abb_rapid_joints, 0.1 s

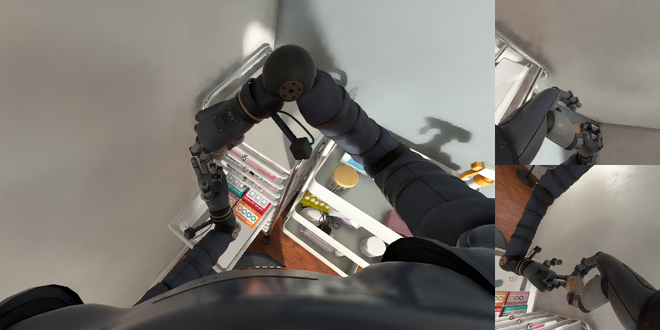R joints 46 21 -46 127 69 -89 -33, 373 22 1029, 29 12 -95, -33 95 2, 32, tips 15 22 124, 24 69 125, 6 70 125, -10 43 56, -22 42 51. L joints -5 3 -42 74 28 88 131, 362 72 961, 0 0 100, -98 -21 0, 50, tips 15 -14 124, 24 -79 125, 7 -79 125, -10 -40 66, -21 -39 60. Torso joints 728. Camera 115 -8 1422, 48 -6 -88, -12 -99 0
T_ROB_R: MoveAbsJ [45.8,21.1,-45.6,127.3,69.2,-88.7,-33.3], vmax, fine, tool0;
T_ROB_R: g_MoveTo 32.1;
T_ROB_R: Set_thumb [15.4,22.3,124.1];
T_ROB_R: Set_index [23.6,68.5,125.2];
T_ROB_R: Set_middle [6.4,70.1,125.5];
T_ROB_R: Set_ring [-10.2,42.9,55.6];
T_ROB_R: Set_little [-22.0,41.8,50.9];
T_ROB_L: MoveAbsJ [-4.7,2.5,-42.1,73.7,28.0,88.5,130.6], vmax, fine, tool0;
T_ROB_L: g_MoveTo 50.3;
T_ROB_L: Set_thumb [15.0,-14.1,124.3];
T_ROB_L: Set_index [23.7,-79.5,125.5];
T_ROB_L: Set_middle [6.5,-79.2,125.3];
T_ROB_L: Set_ring [-9.9,-40.1,65.8];
T_ROB_L: Set_little [-21.0,-39.0,59.5];
Set_torso [728.4];

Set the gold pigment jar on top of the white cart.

T_ROB_R: MoveAbsJ [45.8,21.0,-45.7,127.3,69.1,-88.8,-33.2], vmax, fine, tool0;
T_ROB_R: g_MoveTo 17.2;
T_ROB_R: Set_thumb [16.2,35.3,121.2];
T_ROB_R: Set_index [22.6,62.2,123.9];
T_ROB_R: Set_middle [6.3,62.8,123.2];
T_ROB_R: Set_ring [-10.4,43.2,55.1];
T_ROB_R: Set_little [-21.4,41.0,51.3];
T_ROB_L: MoveAbsJ [-2.0,-1.3,-44.4,71.5,27.8,87.3,127.2], vmax, fine, tool0;
T_ROB_L: g_MoveTo 50.0;
T_ROB_L: Set_thumb [15.1,-13.7,124.4];
T_ROB_L: Set_middle [6.4,-78.4,124.9];
T_ROB_L: Set_ring [-9.9,-40.1,65.5];
T_ROB_L: Set_little [-21.4,-39.0,59.7];
